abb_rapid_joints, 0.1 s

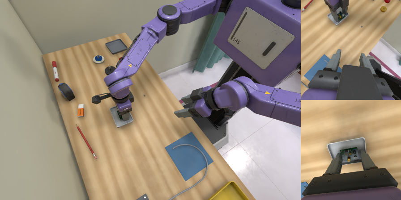R joints 82 6 85 39 60 97 8, 649 -91 16, 0 0 -100, -7 -100 0, 56. L joints 122 44 53 124 -78 -40 28, 465 52 130, 29 -48 -83, -85 -52 0, 60. Torso joints 706. Camera 751 231 631, -33 -44 -84, -86 50 7
T_ROB_R: MoveAbsJ [82.3,6.1,85.0,39.1,60.3,96.7,8.2], vmax, fine, tool0;
T_ROB_R: g_MoveTo 55.8;
T_ROB_L: MoveAbsJ [122.4,44.4,53.0,123.9,-78.1,-39.6,28.2], vmax, fine, tool0;
T_ROB_L: g_MoveTo 60.2;
Set_torso [706.4];

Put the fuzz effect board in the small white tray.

T_ROB_R: MoveAbsJ [82.6,6.0,84.9,39.0,60.3,97.1,8.0], vmax, fine, tool0;
T_ROB_R: g_MoveTo 63.9;
T_ROB_L: MoveAbsJ [122.4,44.4,53.0,123.8,-78.0,-39.6,28.1], vmax, fine, tool0;
